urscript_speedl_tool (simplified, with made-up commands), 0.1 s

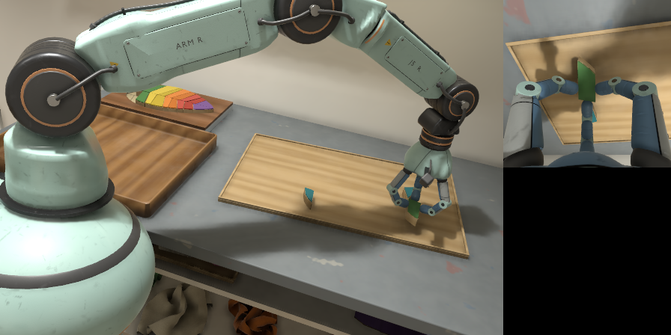R 398 553 820, 0 100 0, -63 0 78, 27, tips 0 -23 132, 18 11 133, -18 10 132. Base. Camera 600, 5 51 86, 100 -10 0

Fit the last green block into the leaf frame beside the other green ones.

speedl(in_tool([0.032, 0.119, -0.112, 0.00, 0.00, 0.00]), a=5)
rq_move(233)
set_thumb([0.000, 0.000, 0.000])
set_index([0.000, 0.000, 0.000])
set_middle([0.000, 0.000, 0.000])
set_base([0.000, 0.000, 0.00])
